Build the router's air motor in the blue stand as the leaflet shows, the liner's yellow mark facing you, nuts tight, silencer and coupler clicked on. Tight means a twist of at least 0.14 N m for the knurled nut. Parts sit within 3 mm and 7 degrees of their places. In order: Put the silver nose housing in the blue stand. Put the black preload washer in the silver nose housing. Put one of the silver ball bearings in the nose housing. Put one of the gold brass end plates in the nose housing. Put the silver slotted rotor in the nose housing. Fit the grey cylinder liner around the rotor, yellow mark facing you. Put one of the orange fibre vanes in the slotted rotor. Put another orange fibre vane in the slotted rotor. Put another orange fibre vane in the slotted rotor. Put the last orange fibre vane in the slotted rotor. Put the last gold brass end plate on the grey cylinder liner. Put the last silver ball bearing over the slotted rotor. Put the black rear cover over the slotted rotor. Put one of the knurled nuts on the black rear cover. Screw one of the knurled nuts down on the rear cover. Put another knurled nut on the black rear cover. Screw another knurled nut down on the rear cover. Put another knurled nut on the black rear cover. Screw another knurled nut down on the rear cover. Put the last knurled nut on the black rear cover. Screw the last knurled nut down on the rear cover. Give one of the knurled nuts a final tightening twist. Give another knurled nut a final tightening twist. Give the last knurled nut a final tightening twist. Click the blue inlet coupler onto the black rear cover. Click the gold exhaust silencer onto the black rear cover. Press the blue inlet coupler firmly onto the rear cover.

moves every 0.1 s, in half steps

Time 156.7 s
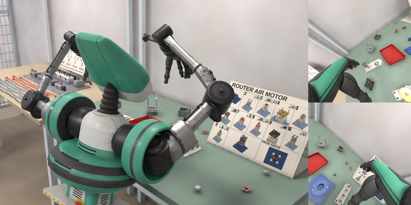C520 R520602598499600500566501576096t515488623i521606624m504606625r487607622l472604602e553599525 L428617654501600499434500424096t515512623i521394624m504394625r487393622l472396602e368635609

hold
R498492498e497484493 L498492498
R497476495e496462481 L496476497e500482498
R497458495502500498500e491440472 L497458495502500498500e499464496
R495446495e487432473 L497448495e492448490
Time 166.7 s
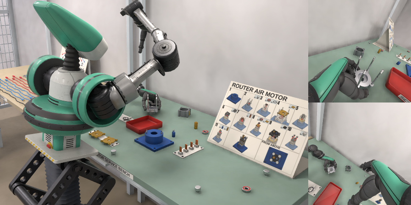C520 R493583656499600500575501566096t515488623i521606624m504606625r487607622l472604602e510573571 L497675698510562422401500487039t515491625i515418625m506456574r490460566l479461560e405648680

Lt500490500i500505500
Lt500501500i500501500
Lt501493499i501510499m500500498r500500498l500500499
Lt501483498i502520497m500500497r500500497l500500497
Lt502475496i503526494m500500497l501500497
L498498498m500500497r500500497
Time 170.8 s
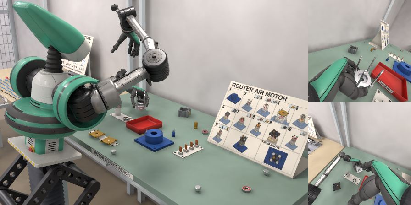C520 R459585655446582516562526574096t515488623i521606624m504606625r487607622l472604602e501580559 L482668691510562422401500487034t515488624i514423625m506455563r490457556l478459551e388646674

R431460497516500585500e526538472
R438442492514504594500e524538472
R453424489511506602500e525544468
R474408485505508611500e523546468
R502396480500510618500e521548463
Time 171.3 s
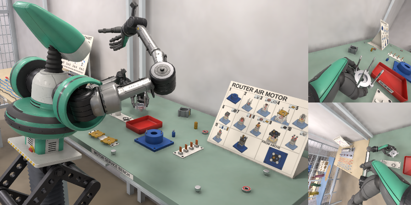C520 R443565653404507526526558577096t515488623i521606624m504606625r487607622l472604602e507591551 L482667691510562422401500487034t515488624i514423625m506455563r490457556l478459551e388646674

R533394478493512623500e520552459
R567398478488512626500e517548456
R599408483485512631500e513546454
R627432484480512635500e511550453
R648464484476512634500e508548449
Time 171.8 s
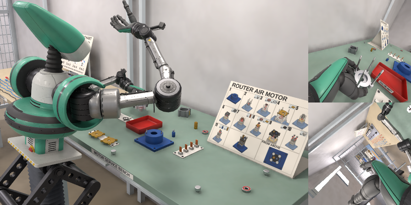C520 R466536649459419542457558570096t515488623i521606624m504606625r487607622l472604602e511603539 L482667691510562422401500487034t515488624i514423625m506455563r490457556l478459551e388646674

R658498482475512632500
R658528475475512630500
R648562472474514625500e497534440
R635590465473518621500
R626620459471520619500
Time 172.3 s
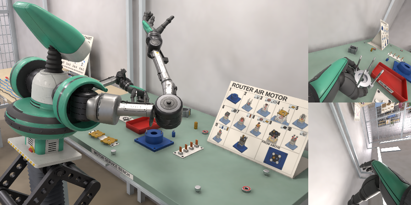C520 R511548643559446560429499570096t515488623i521606624m504606625r487607622l472604602e511612522 L482668691510562422401500487034t515488624i514423625m506455563r490457556l478459551e388647674

R617636451473522619500e487526440
R607646443476524615500e485528450 Lt502473495
R592650436478524612500e484526454
R573648431481526606500e484522456
R551636428481526598500e483514460
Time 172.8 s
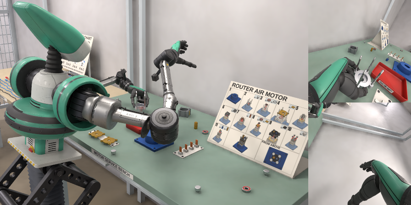C520 R539592626579541546472458586096t515488623i521606624m504606625r487607622l472604602e507618508 L482668690510562422401500487034t515488624i514423625m506455563r490457556l478459551e388647674

R528618428483526590500e484508464
R509602431484524581500e485506471
R494588436484522570500e487504475
R487572442484520562500e488500477
R484558448485518554500e490498480
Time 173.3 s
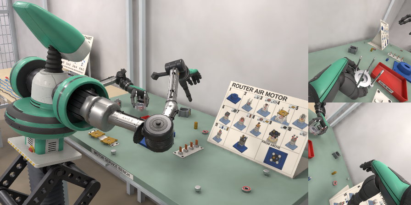C520 R539621608535591524520468593096t515488623i521606624m504606625r487607622l472604602e503620499 L482667691510562422401500487034t515488624i514423625m506455563r490457556l478459551e388646674

R480544455487516544500e491498482
R481532464489512535500e492500486
R485520473493508527500e495502493
R490512480494506519500
R492508488496504511500
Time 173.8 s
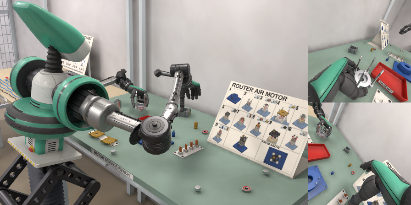C520 R534630598507599514537485592096t515488623i521606624m504606625r487607622l472604602e500619495 L482668691510562422401500487034t515488624i514423625m506455563r490457556l478459551e388646674

hold
hold
hold
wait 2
Le492490509
Le482480519
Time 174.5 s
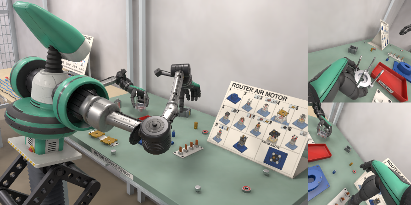C520 R533630598505599513538486591096t515488623i521606624m504606625r487607622l472604602e500619495 L482668690510562422401500487034t515488624i514423625m506455563r490457556l478459551e388646674

Le482476521
Le484476519
L500496500t501473495e484472519
Le486472518
L500496502e489472516
